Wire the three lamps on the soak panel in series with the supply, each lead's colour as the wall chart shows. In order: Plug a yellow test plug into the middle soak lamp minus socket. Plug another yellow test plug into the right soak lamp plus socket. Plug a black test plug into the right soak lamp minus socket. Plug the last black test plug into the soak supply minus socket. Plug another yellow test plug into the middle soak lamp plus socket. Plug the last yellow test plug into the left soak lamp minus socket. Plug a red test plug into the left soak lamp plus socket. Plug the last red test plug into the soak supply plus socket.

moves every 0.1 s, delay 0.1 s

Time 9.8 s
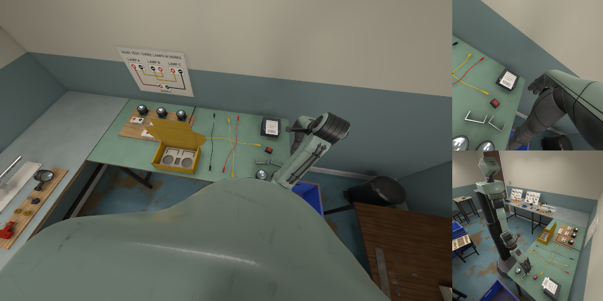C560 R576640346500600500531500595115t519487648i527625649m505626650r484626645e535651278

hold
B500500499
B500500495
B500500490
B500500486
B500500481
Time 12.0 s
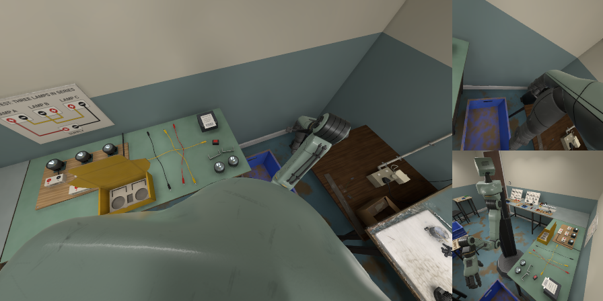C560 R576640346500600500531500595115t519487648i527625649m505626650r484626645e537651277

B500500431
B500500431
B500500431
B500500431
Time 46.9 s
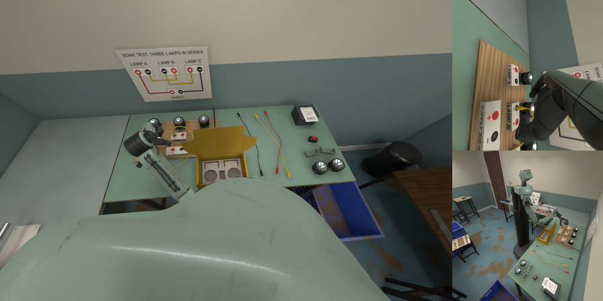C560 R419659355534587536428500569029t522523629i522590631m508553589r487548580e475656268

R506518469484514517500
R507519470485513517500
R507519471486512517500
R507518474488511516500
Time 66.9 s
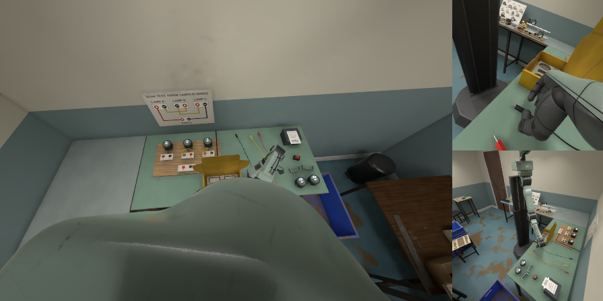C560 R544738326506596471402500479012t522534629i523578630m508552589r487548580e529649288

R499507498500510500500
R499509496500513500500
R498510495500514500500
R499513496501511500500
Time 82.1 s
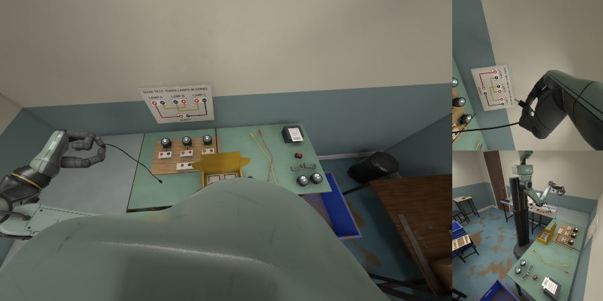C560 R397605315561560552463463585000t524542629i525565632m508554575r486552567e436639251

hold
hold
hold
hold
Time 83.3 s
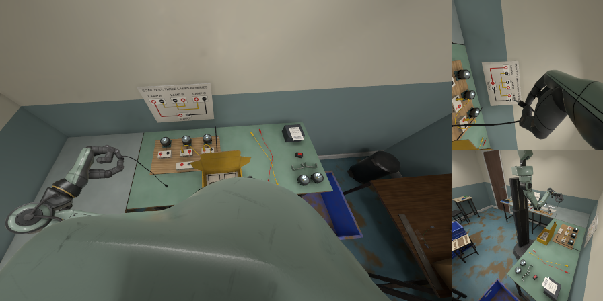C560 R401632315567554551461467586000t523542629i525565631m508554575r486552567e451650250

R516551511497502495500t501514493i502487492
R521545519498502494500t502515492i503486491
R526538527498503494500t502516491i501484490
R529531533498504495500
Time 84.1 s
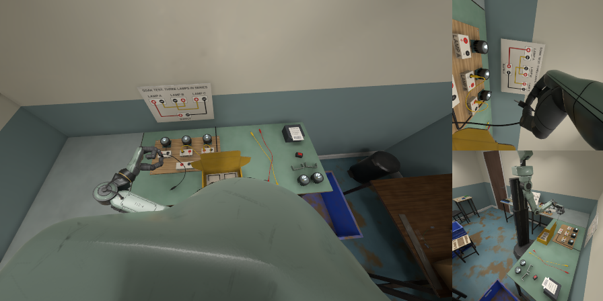C560 R424663340580544540466479591000t523542629i525565632m508554575r486552567e469657256

R532524537498502496500
R532525535498502496500
R532527534498501496500
R532529533498500497500
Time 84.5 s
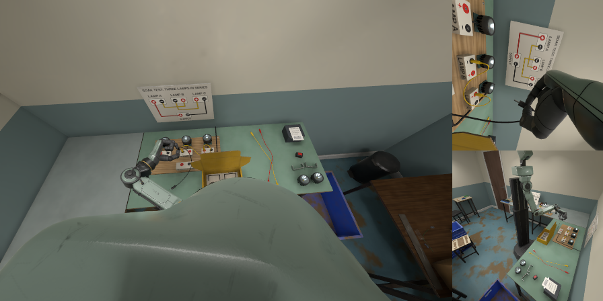C560 R439675355585540535468485594000t523542629i525565632m508554575r486552567e474658260

R532530532498500497500
R532529532497501496500
R532527533496500496500
R530525532497499497500
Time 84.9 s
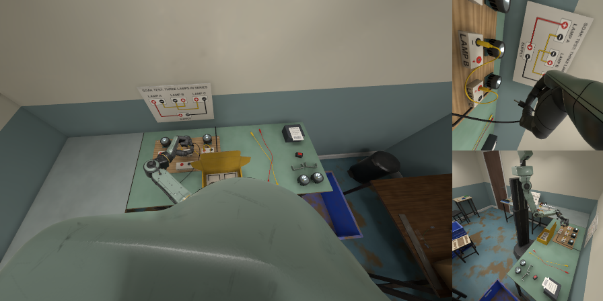C560 R454688370588536532469491595000t523542629i525565632m508554575r486552567e478658265

R527522529498499499500
R523519524498499500500
R519516521497499499500
R518515519497499499500
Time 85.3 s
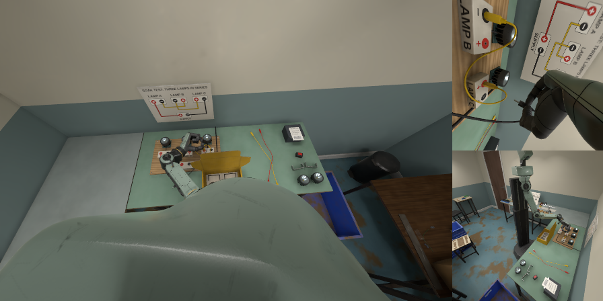C560 R465697381589536530469496595000t523542629i525565632m508554575r486552567e479657270

R518515518498499499500
R516517515498499500500
R512519510499499500500
R508520501499499500500
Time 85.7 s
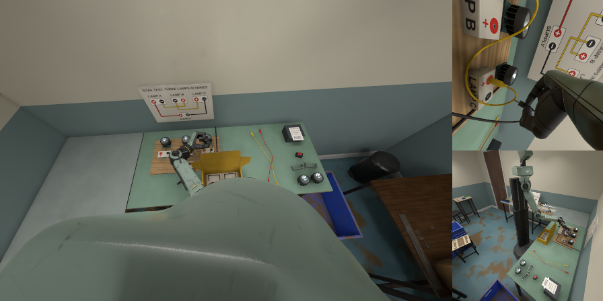C560 R472705387589535529469499595000t523542629i525565632m508554575r486552567e479655275

R504519495
R501517493t502515492i503486490
R500515493t502510495i502490494r500500499
R500509496t502507496i502492495
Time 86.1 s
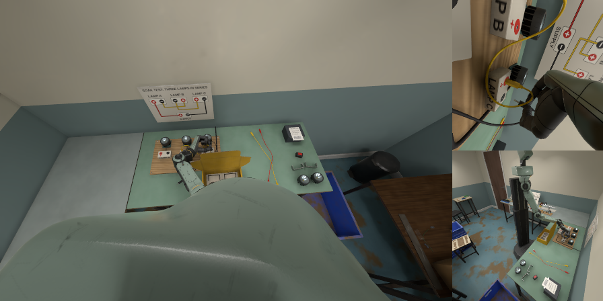C560 R473713385589536530468500595000t523542629i525565632m508554575r486552567e479656274

Rt501507496
Rt500508496i502491495
Rr500500501
R500501499
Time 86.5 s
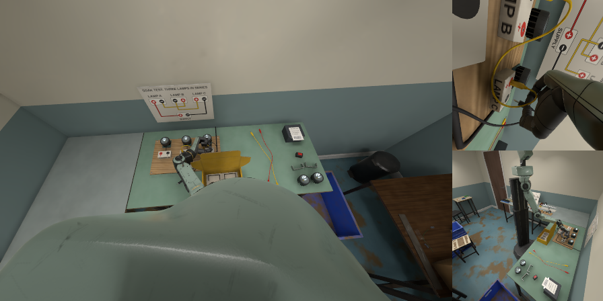C560 R473714384589536530468500595000t523542629i526565632m508554575r486552567e479656274

R501506499
R502511499
R502510500
R501506500
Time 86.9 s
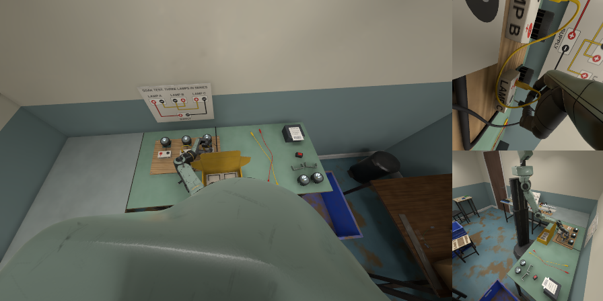C560 R474718384589536530468500595000t523542629i526565632m508554575r486552567e479655275

R500504500
R499504500
R498505499
R497505498t501510496i501489494
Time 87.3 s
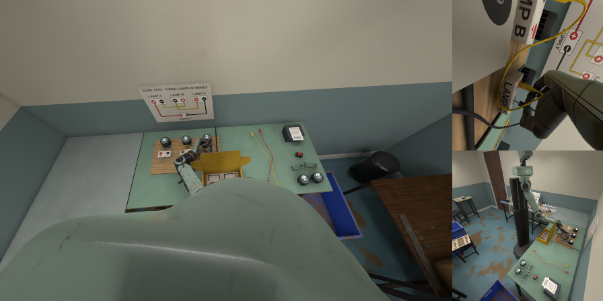C560 R473719384589536530468500595000t521542629i526565632m508554575r486552567e477654277

Rt502512495i501488493
R499503499t503514493i503486491
Rt503515492i503485490
Rt503517491i504483489
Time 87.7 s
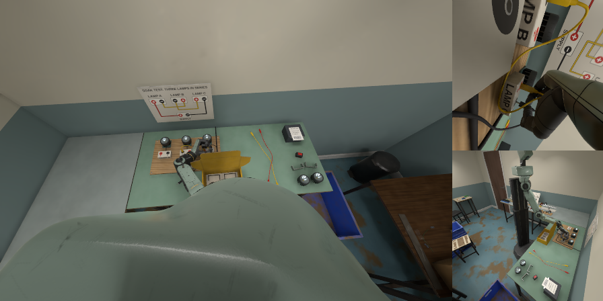C560 R473720384589536530468500595000t521542629i525565632m508554575r486552567e477654277

Rt503519490i504481487
R498503499t504520489i504480486
R497505499i505479486
R498507499t504521488
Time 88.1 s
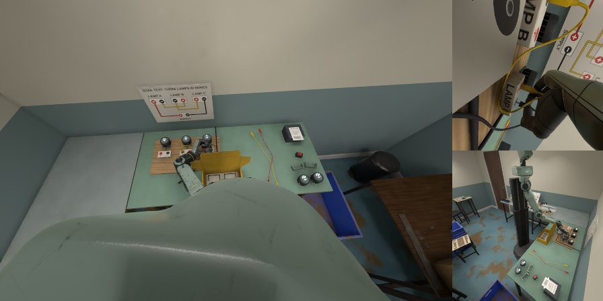C560 R472720384589536530468500595000t521543629i525565632m508554575r486552567e476654278

R498506499i505479485
R499507498
R500508498
R500509498
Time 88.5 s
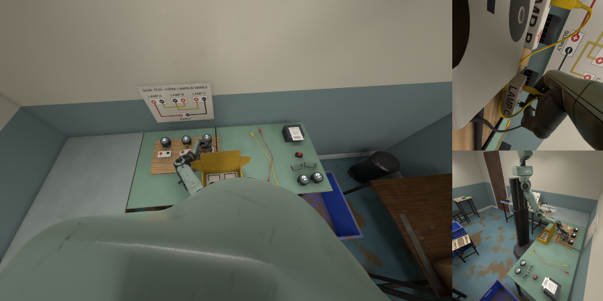C560 R472721384589536530468499595000t520543629i524565633m508554575r486552567e476653279

R501510497
R501511497
R501510498
hold
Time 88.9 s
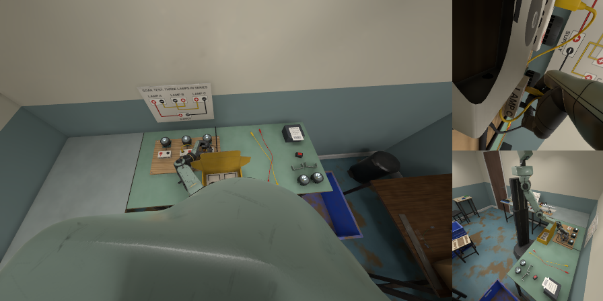C560 R472723384589536530468499595000t519543629i524566633m508554575r486552567e475653280

hold
R500506499
R500504499
hold
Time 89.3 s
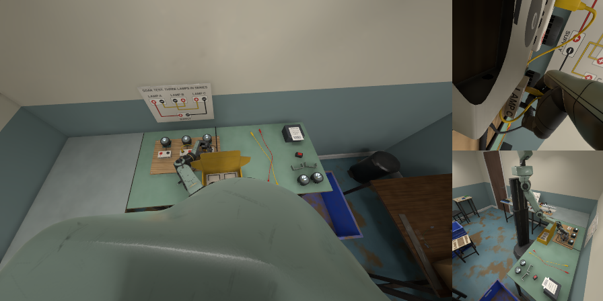C560 R472723384588536530468499595000t519543629i524566633m508554575r486552567e475653280

R500504499
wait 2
R499501499t505518490i504482487m500500501r500499501
R499500499t504505497i501497494m500499506r500498505
R499499499t503490499i498514498m499501509r500499506
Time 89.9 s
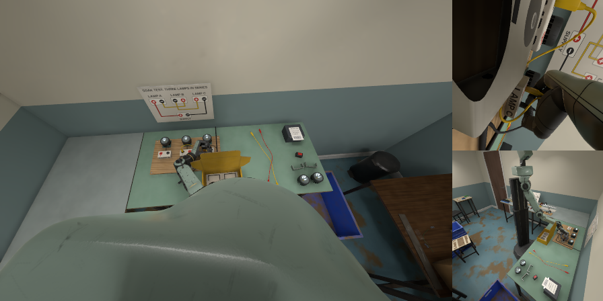C560 R472722384589536530468500595000t520543629i525566633m508554576r486551568e476653279

R498498498t503486500i498518498m499499511r500497509
R497489498t501484501i498519500m500499509r500498508
R497480499i499509500
R497471499500500502500i500502500
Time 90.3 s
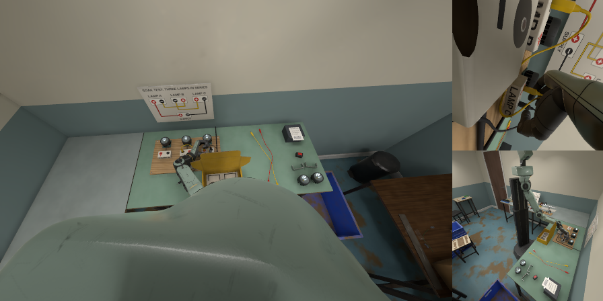C560 R471719383588536530468500595021t523528629i522586630m508553589r487548579e478655275

R496466498499500503500t500499500
R486470493498500508500
R475478487497500513500m500500499
R467484480496499516500
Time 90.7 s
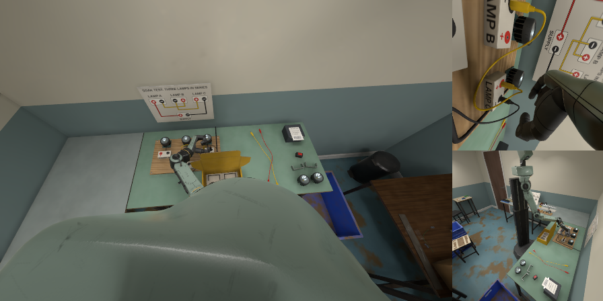C560 R466706381584546529468499595023t523526629i523586630m508553590r486548580e481658269

R462489476494498519500
R462495472493497520500
R464499471492496521500
R466504468490495521500
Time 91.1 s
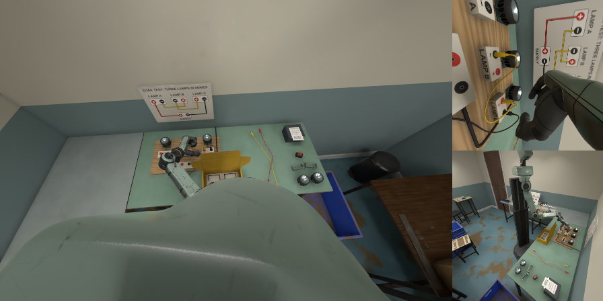C560 R449703369566570527464498593023t523526629i523586630m508553589r486548580e484660262

R467508468489494520500
R470512466489492519500
R473516465488491518500
R478520463487490519500
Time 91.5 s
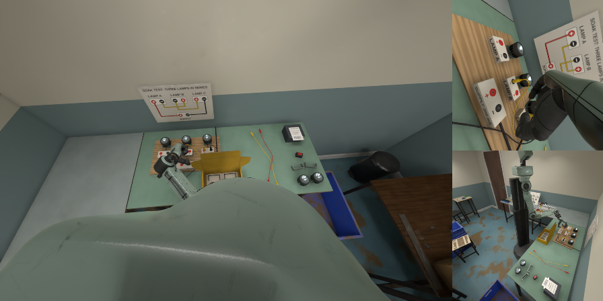C560 R434708354539590520454500589023t523526629i523586630m508553589r486548580e490662255

R482522463486489519500
R489524466486490519500
R494524470487492518500
R499523473488494517500
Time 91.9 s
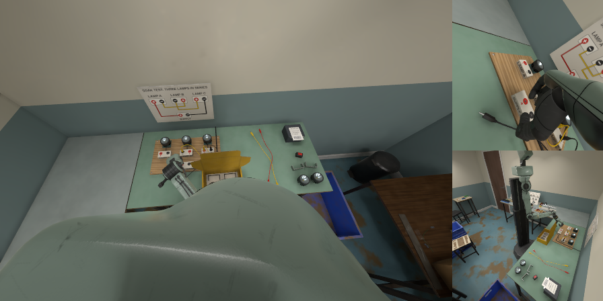C560 R425718338511599506440502580023t523526629i523586630m508553589r486548580e498663247

R503522477489495515500
R506519482491497513500
R506515487493498510500
R505509493496499506500
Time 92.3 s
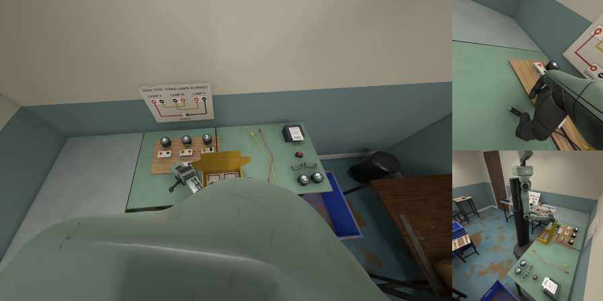C560 R426726328490599491434500575023t523526629i523586630m508553589r486548580e502663242

R502504498
hold
hold
R498509503500501499500t500501500i500499500
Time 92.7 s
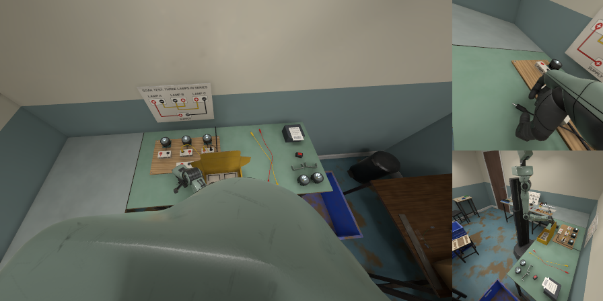C560 R426727327487599489433499575023t523526629i523586630m508553589r486548580e503663241

R496517505500502499500t499505500i500495500
R497518504
R499516502500501500500t500504500i501495500
R500514500i500495500
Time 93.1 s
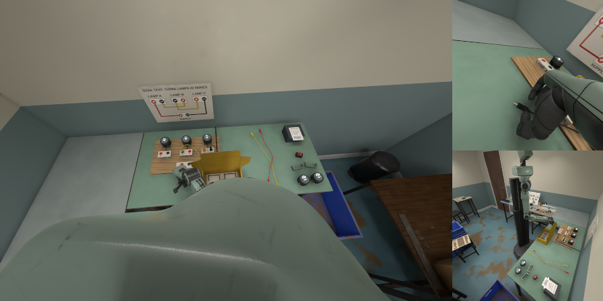C560 R425734328488599489435500576017t522531629i523581630m508553589r486548580e501663243

R500511500t500502500i500495500
R500506500t500502500i500495500
Rt500503500i501495500
Rt500504500i501496500
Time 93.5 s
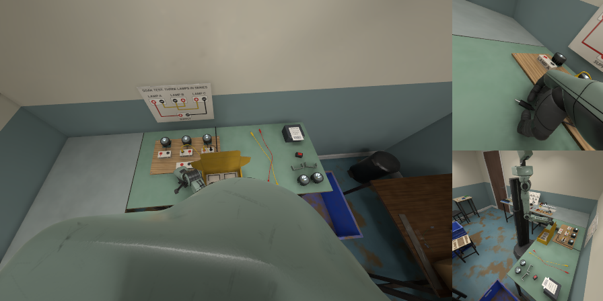C560 R425737329487599489435500576011t522533628i524575630m508552589r486548580e500663244

Rt500504501i501496501
Rt500504501i500496501
Rt500503501i500496501
Rt500503500i500495500
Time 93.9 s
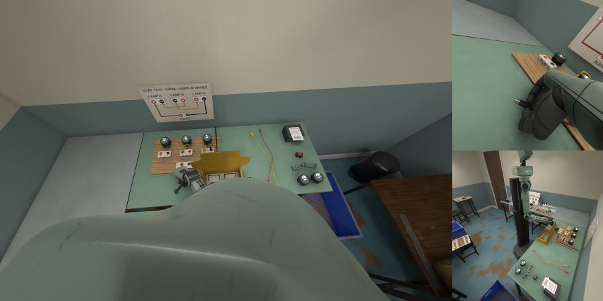C560 R425737329487599489435500576004t523538628i525570631m508552589r486548580e501663244

Rt500503500i501495500
Rt500499500i500499500
Rt500502499i500498498m500500499r500500499
Rm500500498r500500497
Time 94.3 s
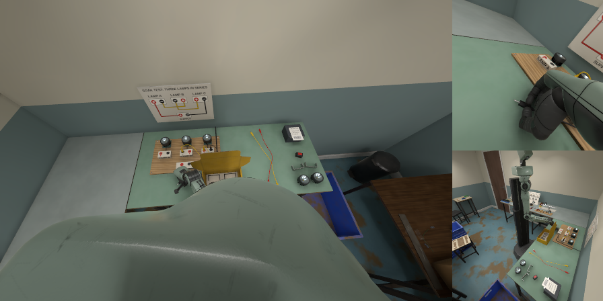C560 R425737329487599489435500576001t523539628i525567630m508552589r486548580e501663244

Rt500504499i501496499m500500497
R500500499r500501497
R500497499
R500493500
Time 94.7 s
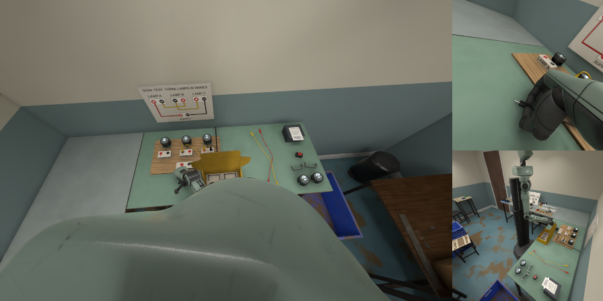C560 R425737328487599489435500576000t522540628i525566630m508553586r486549576e501663244

R500489500
R500486500t500504499i500496498m500500498
R500485500t500505499i500495498m500500497r500500498
R501491500m500500496r500500497
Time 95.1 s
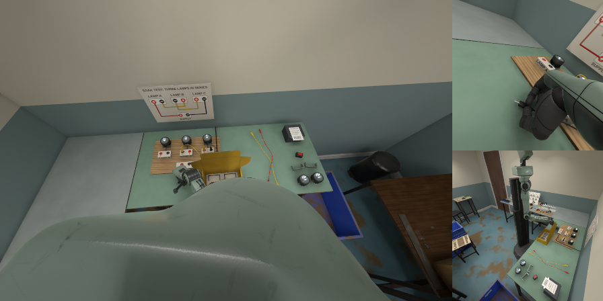C560 R425732328487599489435500576000t522541628i525565631m508553585r486549576e501663243

Rt501506498i501493497m500500496r500500497
R500500500t501507497m500500496r500501497
Rt501508497i501492496m500500496r500501497
hold
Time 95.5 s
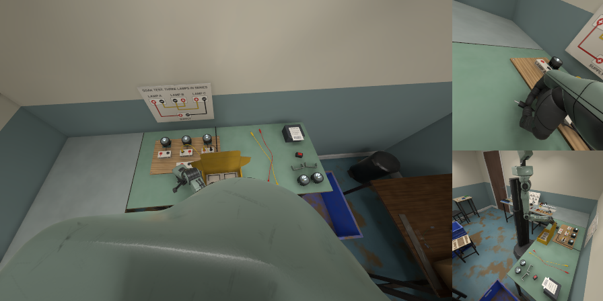C560 R425730328487599489435500576000t522541628i525565631m508553580r486550571e501663243

R500497501503498497500i502492495m500501497r500501497
R500494502507497492500
R501492504512496488500
R502490506515494485500
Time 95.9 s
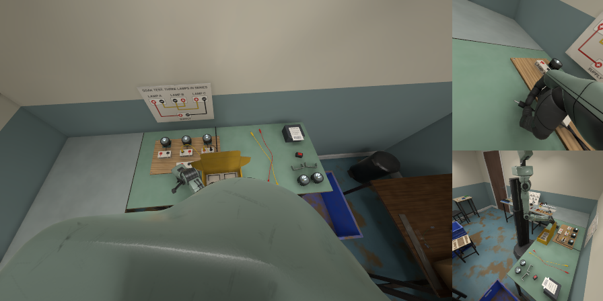C560 R425729329496600496433500574000t523542629i525565631m508554576r486551568e502663242

R503489508517493483500
R503489511518493483500t501509496i501491494
R504490513519493483500t501510496i501489494
R505490514520493483500t501508497i501492495r500501499
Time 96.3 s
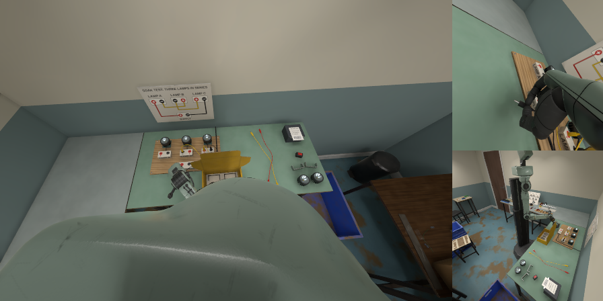C560 R428724335520595524425499567000t523542629i525565631m508554576r486551568e502663243

R506490514520493484500t501509496i502490494
R506491514519493485500t501511495i502489493
R505491515519494486500t502513494i503487492
R505492515519494488500t502514493i503486491
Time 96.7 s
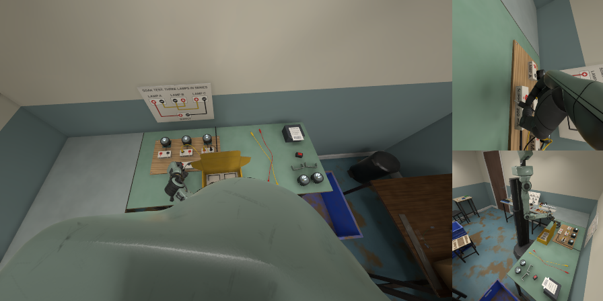C560 R431719343537577553419499558000t522542629i525565632m508554576r486552567e502663243

R505493515518494489500t502516492i503484490
R505493514517494489500
R505493514516495490500i503484489
R506495513514496492500
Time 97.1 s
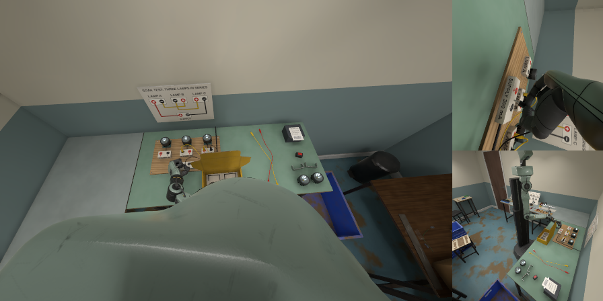C560 R434714350542552574414499550000t523542629i526565632m508554576r486552567e502663242

R505497514514496493500
R504499513513496493500t502512494i503487492m500501499
R503503510511496494500t502513493i503487491
R502506506509496495500t502512494i503487492
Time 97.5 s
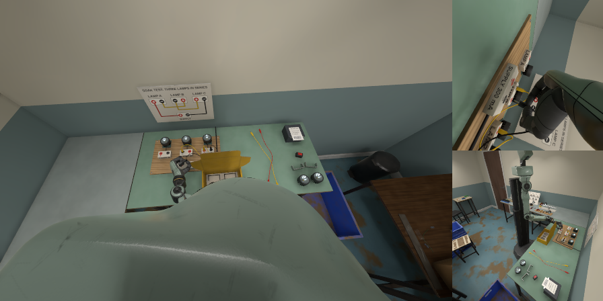C560 R435712357542532585411499545000t523542629i525565632m508554575r486552567e501663243

Rt501508496i502491494
Rt501507497i502492495
R501500500
hold
